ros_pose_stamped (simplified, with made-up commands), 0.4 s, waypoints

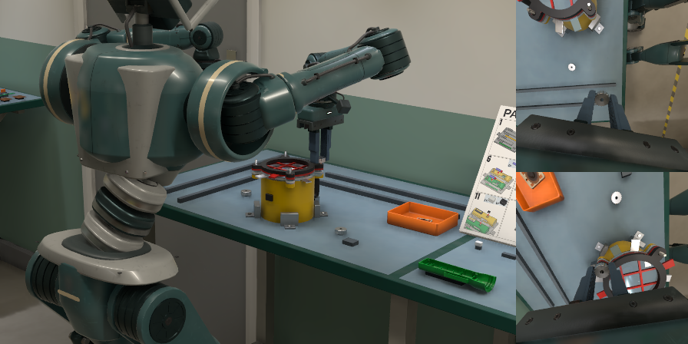R 474 -102 142, 1 0 -100, -100 9 -1, 25. L 371 154 197, 0 1 -100, -94 34 0, 24. Base. Camera -1089 -1207 659, 74 61 -28, 64 -77 1
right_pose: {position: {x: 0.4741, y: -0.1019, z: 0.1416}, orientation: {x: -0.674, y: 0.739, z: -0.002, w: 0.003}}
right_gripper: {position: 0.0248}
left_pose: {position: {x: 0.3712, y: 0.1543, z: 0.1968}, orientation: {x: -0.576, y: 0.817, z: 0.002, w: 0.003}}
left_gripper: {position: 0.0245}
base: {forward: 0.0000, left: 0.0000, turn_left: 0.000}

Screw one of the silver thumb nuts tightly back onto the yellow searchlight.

right_pose: {position: {x: 0.4741, y: -0.1019, z: 0.1416}, orientation: {x: -0.925, y: 0.380, z: 0.000, w: 0.003}}
right_gripper: {position: 0.0398}
left_pose: {position: {x: 0.3712, y: 0.1542, z: 0.1967}, orientation: {x: -0.576, y: 0.818, z: 0.002, w: 0.003}}
left_gripper: {position: 0.0000}
base: {forward: 0.0001, left: -0.0001, turn_left: 0.000}
